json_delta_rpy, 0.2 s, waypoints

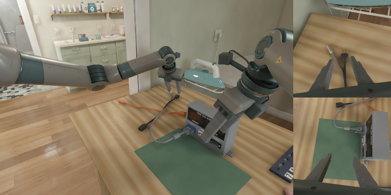R 665 8 170, -7 37 -93, 98 17 0, 64. L 827 502 62, 38 30 -88, 61 -80 -1, 50. Base. Camera 352 -279 481, 32 83 -46, 93 -37 -2

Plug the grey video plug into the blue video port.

{"right": {"position": {"x": -1.8, "y": -2.9, "z": 1.5}, "rotation": {"roll": 0.2, "pitch": -0.1, "yaw": 0.0}}, "left": {"position": {"x": -1.6, "y": -2.3, "z": 3.1}, "rotation": {"roll": 0.2, "pitch": -0.2, "yaw": 0.0}}, "base": {"forward": 4.1, "left": 6.8, "turn_left": -0.5}}
